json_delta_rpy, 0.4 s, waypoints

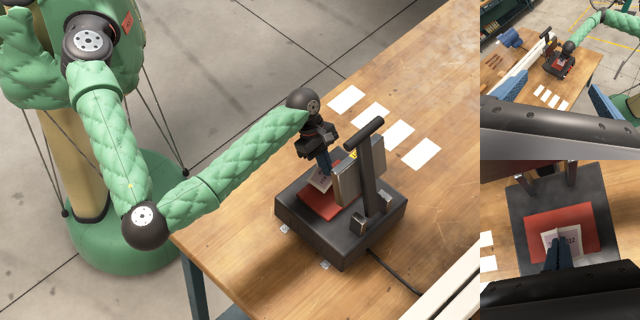R 733 -480 1075, 34 -35 -87, -70 -71 1, 2. L 740 5 1565, -3 -82 -57, -89 28 -35, 110. Camera 585 -1629 2688, -4 59 -81, 100 4 -3

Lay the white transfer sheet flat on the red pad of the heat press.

{"right": {"position": {"x": 20.2, "y": -19.6, "z": -21.6}, "rotation": {"roll": 0.0, "pitch": 0.1, "yaw": 0.0}}, "left": {"position": {"x": 0.5, "y": -0.7, "z": -0.1}, "rotation": {"roll": -0.1, "pitch": 0.0, "yaw": 0.0}}}
